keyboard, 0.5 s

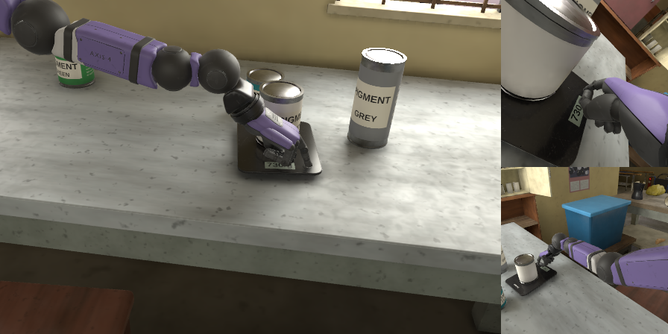R 83 539 839, 3 100 0, 100 -3 -1, 0, tips 33 78 94, 29 110 116, 5 29 74, -8 26 69, -19 28 65. Camera 559, 3 54 84, 100 -5 0

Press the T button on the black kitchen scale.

> r38 s1 index -1 0 0
